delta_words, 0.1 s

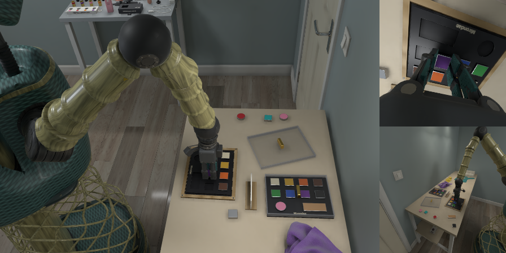R -26 1094 889, -1 100 0, 13 0 99, 31. Base. Camera 1136, -6 69 72, 100 9 0

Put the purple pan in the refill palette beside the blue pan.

R right 1 down 10 away 1 open 10 B500500500
